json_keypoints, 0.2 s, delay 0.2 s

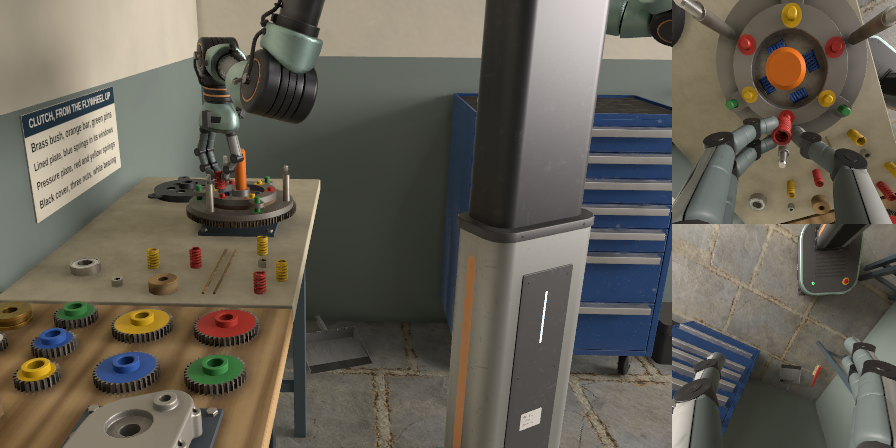R 301 -339 227, 0 0 -100, 0 100 0, 126, tips 0 -75 146, 12 74 147, -12 74 147. L 424 323 131, 6 2 -100, -87 -50 -6, 12, tips 0 15 145, 12 -14 146, -12 -14 146. Base. Camera -804 709 455, 83 -45 -32, -47 -88 1
{"right": {"points": [301.0, -338.5, 347.1, 301.2, -411.7, 227.2, 301.2, -265.6, 227.0], "thumb": [0.0, -74.9, 145.6], "index": [11.5, 73.7, 146.7], "middle": [-11.5, 73.7, 146.7]}, "left": {"points": [417.1, 320.9, 250.5, 410.4, 315.2, 129.8, 437.7, 330.9, 131.7], "thumb": [0.0, 14.6, 145.0], "index": [11.5, -14.1, 146.1], "middle": [-11.5, -13.9, 146.2]}, "base": [0.0, 0.0, 0.000]}

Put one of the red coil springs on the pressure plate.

{"right": {"points": [301.2, -338.6, 347.0, 301.4, -411.8, 227.2, 301.4, -265.7, 226.9], "index": [11.5, 73.6, 146.8], "middle": [-11.5, 73.6, 146.8]}, "left": {"points": [414.6, 317.3, 234.7, 413.0, 314.3, 114.3, 430.3, 324.3, 115.5], "thumb": [0.0, 4.5, 140.9], "index": [11.5, -6.0, 143.1], "middle": [-11.5, -5.8, 143.1]}}
